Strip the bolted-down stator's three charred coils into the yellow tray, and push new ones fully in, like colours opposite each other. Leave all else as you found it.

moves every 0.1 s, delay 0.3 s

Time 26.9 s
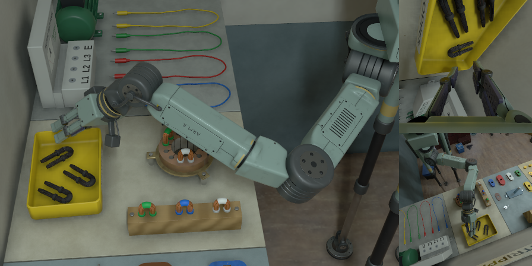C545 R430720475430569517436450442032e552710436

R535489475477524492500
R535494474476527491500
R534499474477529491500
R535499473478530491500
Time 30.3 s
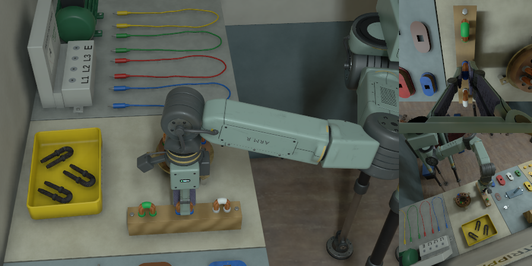C545 R494724429500600500494500600011e583679427

R500481500
R500473500
R500470501
R499464501
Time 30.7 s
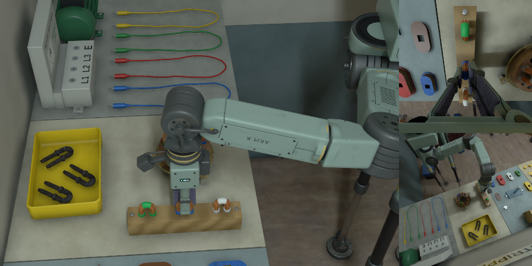C545 R494722429500600500494500600011e583679427

R499460504500503500500
R496465515500512500500
R493476528500522500500
R490488538500529500500
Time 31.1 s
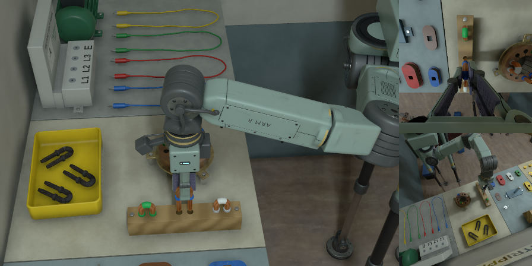C545 R494710429500600500494500600011e581673430

R490496541500533500500
R490500543500535500500
R489501544500535500500
R490500542500533500500
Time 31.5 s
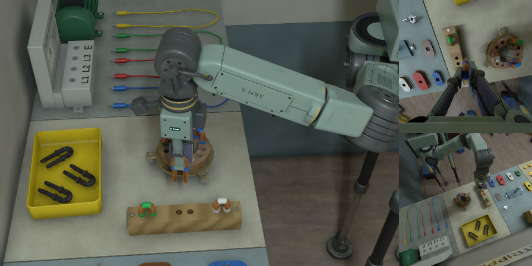C545 R492699439500600500521500598011e576668433

R490501539501531500500
R492509531501525500500
R495518521500517500500
R498522511500509500500
